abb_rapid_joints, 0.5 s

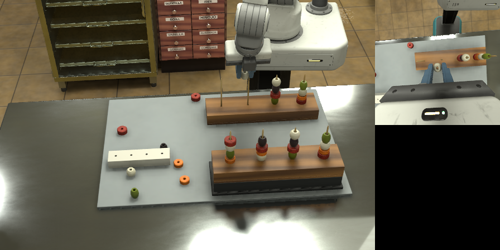R joints 13 20 110 -7 71 -15, 446 -115 1067, -37 -4 -93, -10 100 0, 21. Torso joints 554. Camera 1651 -162 1930, -75 -7 -65, -6 100 -4
MoveAbsJ [12.8,20.4,110.0,-7.3,70.6,-14.7], vmax, fine, tool0;
g_MoveTo 21.4;
Set_torso [553.9];

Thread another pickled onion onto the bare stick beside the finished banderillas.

MoveAbsJ [11.7,18.9,114.8,-7.1,67.5,-13.5], vmax, fine, tool0;
g_MoveTo 18.9;
